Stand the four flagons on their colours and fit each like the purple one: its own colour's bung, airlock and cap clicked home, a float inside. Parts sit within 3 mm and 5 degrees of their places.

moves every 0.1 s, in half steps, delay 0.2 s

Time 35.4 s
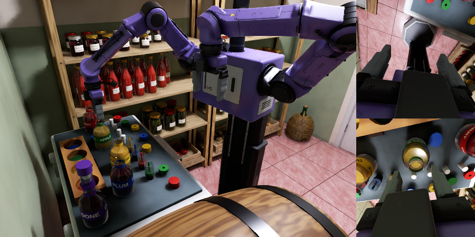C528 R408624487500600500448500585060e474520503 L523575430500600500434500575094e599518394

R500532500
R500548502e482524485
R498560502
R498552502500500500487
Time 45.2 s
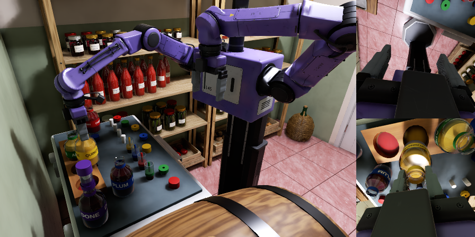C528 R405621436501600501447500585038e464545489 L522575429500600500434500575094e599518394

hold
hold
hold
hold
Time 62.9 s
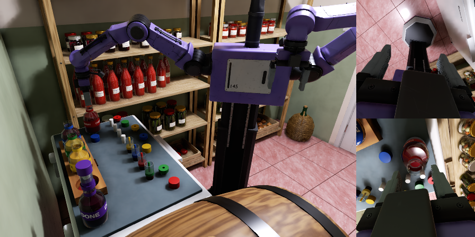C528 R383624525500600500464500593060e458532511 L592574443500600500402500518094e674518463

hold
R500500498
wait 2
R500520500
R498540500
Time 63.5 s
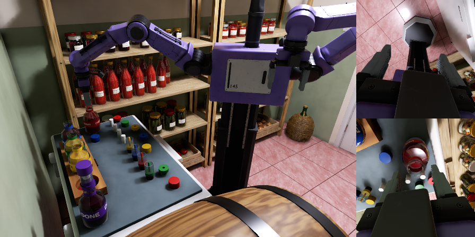C528 R383624524500600500464500593060e457532511 L592574443500600500402500518094e674518463

R500558500
R498560498500500500487
R500544498
R500526500
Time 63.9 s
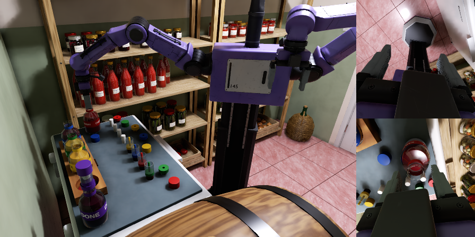C528 R383630524500600500464500593057e455536511 L592574443500600500402500518094e674518463

R500508500
hold
hold
R500500500500500502473
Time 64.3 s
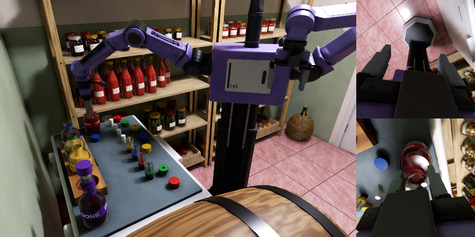C528 R383635524500600500464500593047e454538511 L592574443500600500402500518094e674518463

hold
hold
hold
R500496500
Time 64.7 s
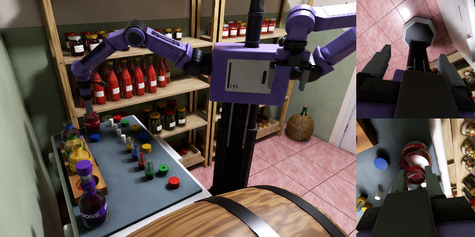C528 R383635524500600500464500593037e454538511 L592574443500600500402500518094e674518463

R502476498
R503450492
R509416469
R518394442500498500500
R529386414500496500500
R534394396
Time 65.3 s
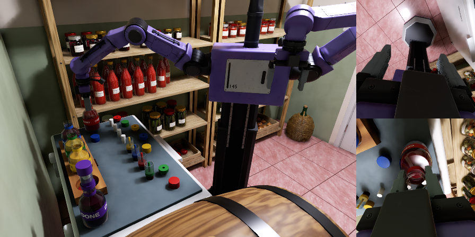C528 R384625521500600500464500593037e458532509 L591574444500600500402500518094e674518463

R533402386500494502500
R531410386
R532412384500494500500
R534414384500494500500e548474453
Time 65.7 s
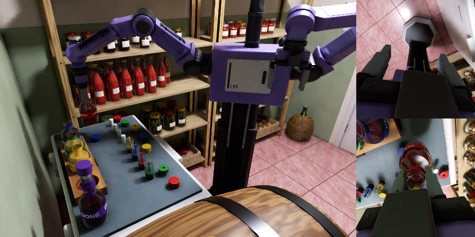C528 R389609503500600500461500592037e467523501 L592574443500600500402500518094e674518463

R536416380500494500500
R537422376500494502500
R538436370500494502500
R538450366500494502500
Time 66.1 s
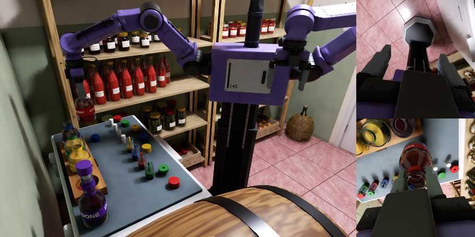C528 R394598486501600500459500591037e475519494 L592574443500600500402500518094e674518463

R539466363500494502500
R539476361500494500500
R541486361498494500500
R541488361498492500500
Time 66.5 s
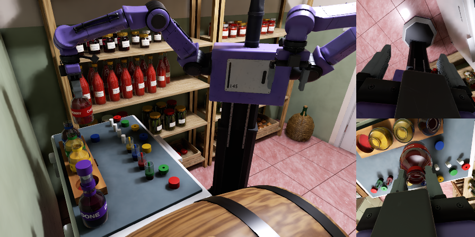C528 R400590464500600501456499590037e479520487 L592574443500600500402500518094e674518463

R541490361e507540446
R541494363500494502500
R540510367500494502500
R537534374500494502500
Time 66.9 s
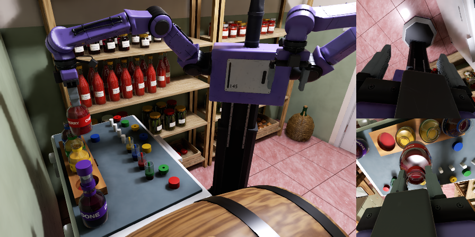C528 R406589440500600500453500588037e480527478 L592574443500600500402500518094e674518463

R531570400498494500500
R522600427
R513624456
R509628471
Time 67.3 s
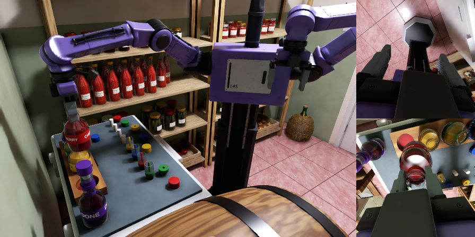C528 R412599418500600500449500586037e479538470 L592574443500600500402500518094e674518463

R507614485
R505590493
R504552501
hold
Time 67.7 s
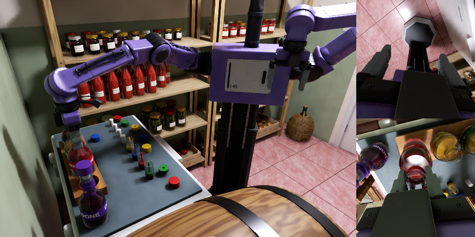C528 R413618414500600500449500586037e478547465 L592574443500600500402500518094e674518463

R501498504500498500500
R501492504
hold
R502496502
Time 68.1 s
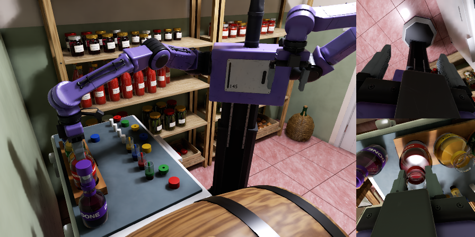C528 R414623414500600500449500586037e477549465 L592574443500600500402500518094e674518463

R502504502
R504514503
R504528503e506518489
R504538503e504524487
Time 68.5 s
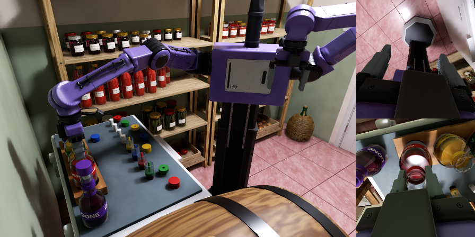C528 R414625414500600500448500586037e477549465 L592574443500600500402500518094e674518463

R502536502e502524490
R502526502e499516494
Re496506499
hold
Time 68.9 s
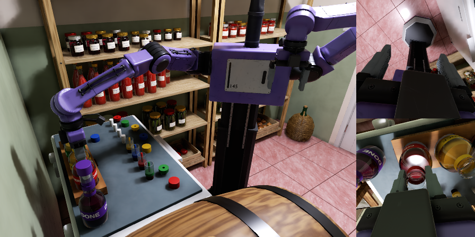C528 R414632414500600500448500586037e478553463 L592574443500600500402500518094e674518463

hold
hold
R502494500
hold
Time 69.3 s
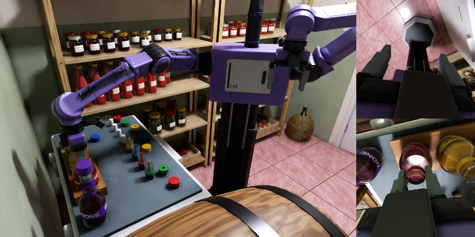C528 R414632414500600500448500586037e478553463 L592574443500600500402500518094e674518463

hold
R504492503
hold
hold
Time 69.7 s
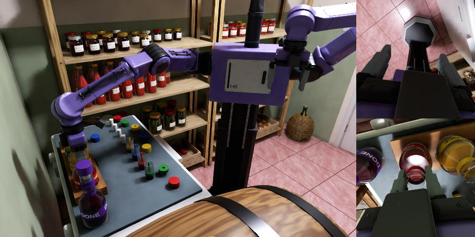C528 R414632414500600500448500586037e478553463 L592574443500600500402500518094e674518463

hold
hold
R502498500500500500523
hold
hold
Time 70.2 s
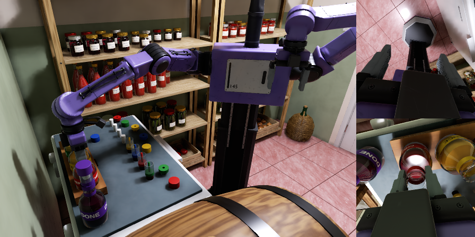C528 R414632414500600500448500586040e478553463 L592574443500600500402500518094e674518463

hold
R500490500
R500468500
R504434503
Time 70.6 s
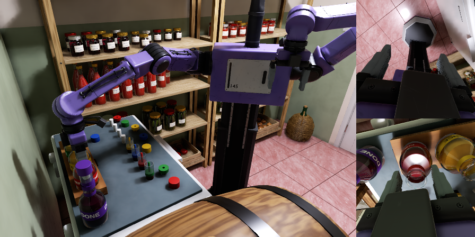C528 R414632414500600500448500586060e478553463 L592574443500600500402500518094e674518463

R509404506
R535406512500498500500
R569438522500492500500
R602486533500488500500
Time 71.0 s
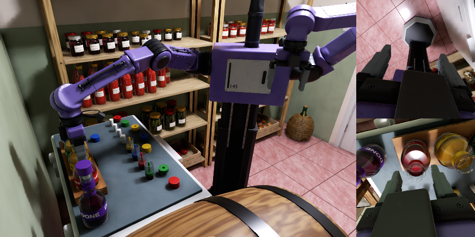C528 R415621414500600500448500586060e480545465 L592574443500600500402500518094e674518463

R617522540502488500500e604422497
R621542542502488500500e600442496
R619554542502488500500e592458497
R617558542500486498500e581466501
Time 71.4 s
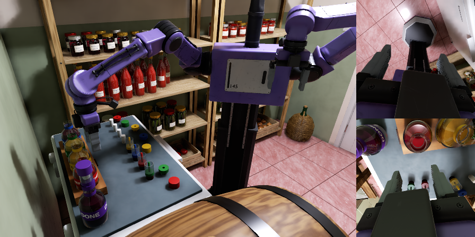C528 R431618419500600499443500582060e496530465 L592574443500600500402500518094e674518463

R615558541500486498500e574472504
R615558539500488498497e570478506
R615558539502488500497e565482509
R615558539502488500497e560486508
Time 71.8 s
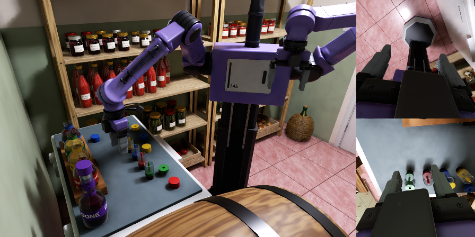C528 R450628426500600499437500578060e510525465 L592574443500600500402500518094e674518463

R615560539502488500500
R609566536500488498500e529490509
R600578535500490498500e510500500
R579582527500492498500
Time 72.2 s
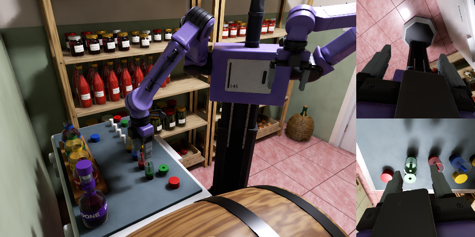C528 R472639433499600500431499573057e519523467 L592574443500600500402500518094e674518463

R552578519500494498500
R527560509
R512534504
hold
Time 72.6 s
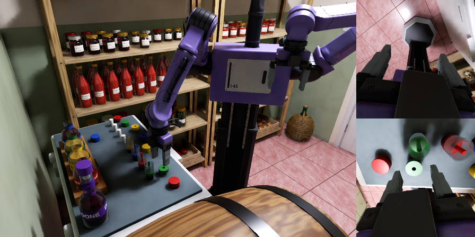C528 R483652437500600500428500570057e517526464 L592574443500600500402500518094e674518463

hold
hold
R502514498
R502532498
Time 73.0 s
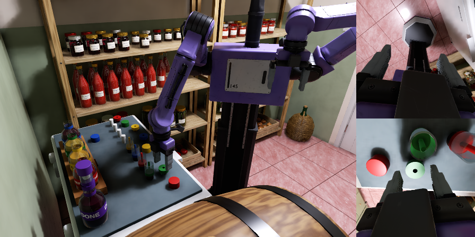C528 R483654437500600500428500570057e517526464 L592574443500600500402500518094e674518463

R502546498
R500546500500500502493
R500534500
R500522500
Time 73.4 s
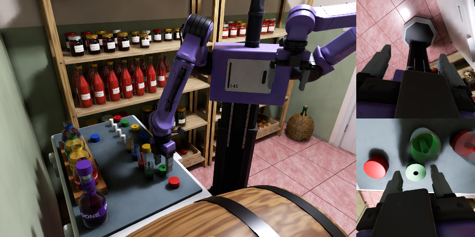C528 R484659437500600500428500570057e514530461 L592574443500600500402500518094e674518463

hold
hold
hold
R500500500500500500470
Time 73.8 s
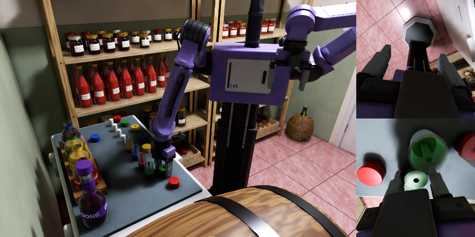C528 R484663437499600500428500570050e513532460 L592574443500600500402500518094e674518463

hold
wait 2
R500496502
R500476502
R498450502
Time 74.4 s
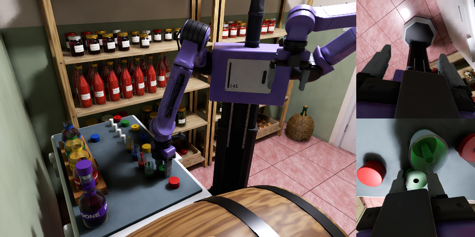C528 R484663437499600500428500570041e513532460 L592574443500600500402500518094e674518463

R485416504
R468394507500502498500e529440545
R439390512500506498500
R412402518500508498500
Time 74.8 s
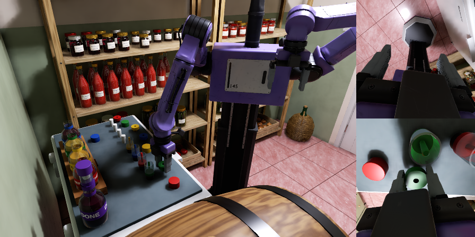C528 R482654437499600500428500570041e516525465 L592574443500600500402500518094e674518463

R389426522502510500500
R374444524502510500500
R368458525502510500500
R368462527500510502500e432508507
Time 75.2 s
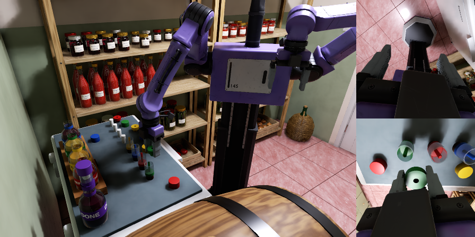C528 R468638440500600500431500573041e512519471 L592574443500600500402500518094e674518463

R368464527500510502500e432512507
R368464527500510502500e432516507
R368464527500510502500e425520510
R366466526500510502500e423524512
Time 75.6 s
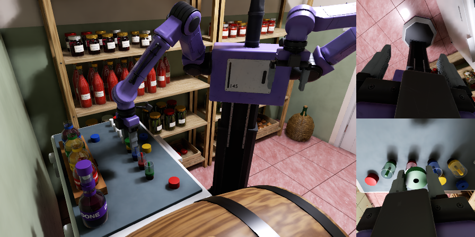C528 R443630445500600500436500577041e500520472 L592574443500600500402500518094e674518463

R366466526500510502500e420528515
R366466526500510500500e420532517
R368464527500512500500
R368466527500512500500
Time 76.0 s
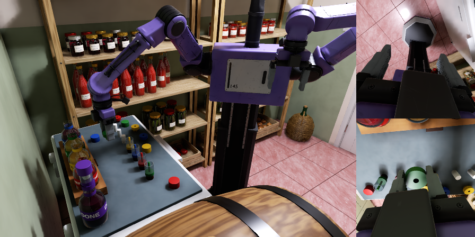C528 R423625449500600500440500580041e487525475 L592574443500600500402500518094e674518463

R368470527500512502500
R370480525500510502500
R395500521500508502500
R427520514
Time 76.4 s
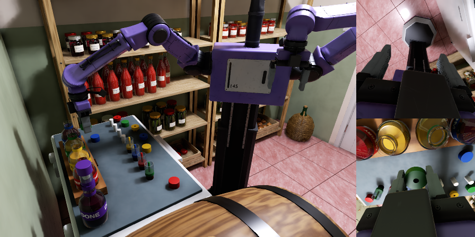C528 R398619454501600500447500585041e472534479 L592574443500600500402500518094e674518463

R464524506
hold
R500502498
hold
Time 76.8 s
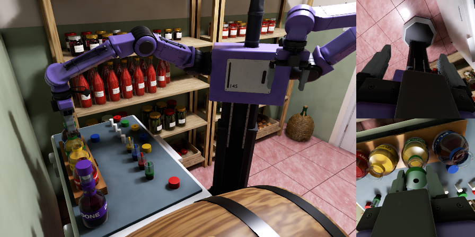C528 R388622456500600500448500586041e464542482 L592574443500600500402500518094e674518463

hold
hold
hold
R498502498
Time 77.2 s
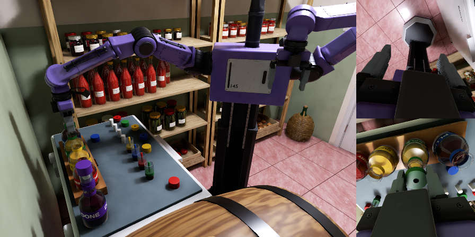C528 R389622456500600500448500586041e464541482 L592574443500600500402500518094e674518463

hold
hold
hold
hold
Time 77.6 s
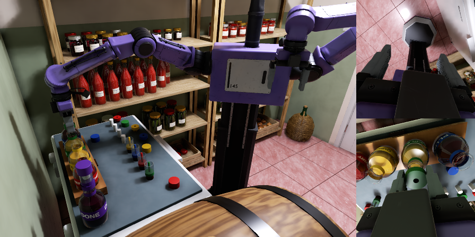C528 R389623456500600500448500586041e464542482 L592574443500600500402500518094e674518463

R498508500
R498516498
R500526498
R500530500
R500532500
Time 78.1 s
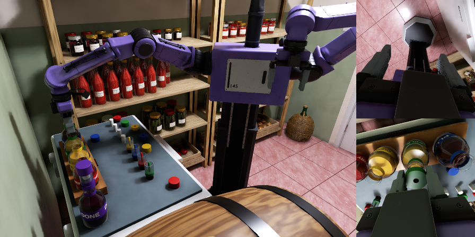C528 R388624456500600500448500586041e464543482 L592574443500600500402500518094e674518463

R500532500
R500530500
R500534500
R498536500
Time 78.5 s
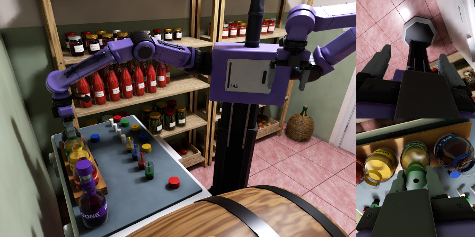C528 R388628456499600500448500586041e463545481 L593574444500600500402500518094e674518463

hold
hold
hold
hold
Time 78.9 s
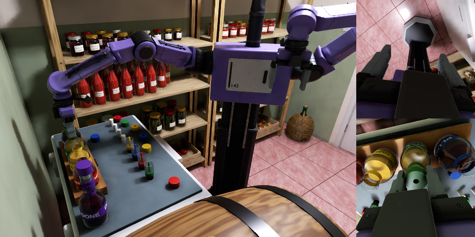C528 R388629456499600499448500585041e463546481 L593574444499600500402500518094e674518463

R498512500
R498498500
R500494500
hold
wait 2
